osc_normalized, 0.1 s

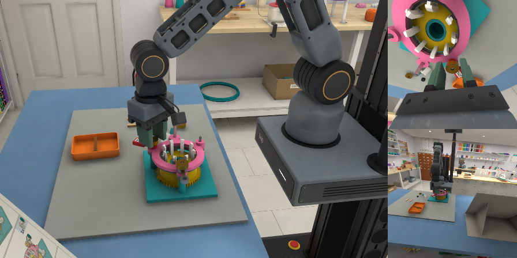R 495 66 111, -1 -1 -100, 75 66 -1, 33. Base. Camera 529 799 573, -15 -84 -52, -99 16 3

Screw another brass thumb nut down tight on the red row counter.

[-0.003, 0.000, 0.002, 0.012, 0.004, 0.067, 1.00, 0.000, 0.000, 0.000]
